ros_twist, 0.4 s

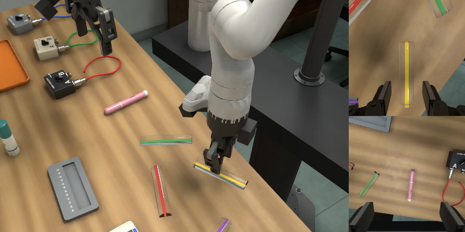R 504 -205 236, 0 0 -100, 0 -100 0, 85. L 414 90 60, 0 0 -100, -95 -31 0, 44. Camera 810 401 679, -46 -53 -71, -76 66 0

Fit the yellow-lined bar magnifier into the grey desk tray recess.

right_twist: {linear: {x: 0.000, y: 0.000, z: 0.000}, angular: {x: 0.00, y: 0.00, z: 0.00}}
right_gripper: {position: 0.085}
left_twist: {linear: {x: 0.000, y: 0.006, z: -0.056}, angular: {x: 0.00, y: 0.00, z: 0.00}}
left_gripper: {position: 0.044}
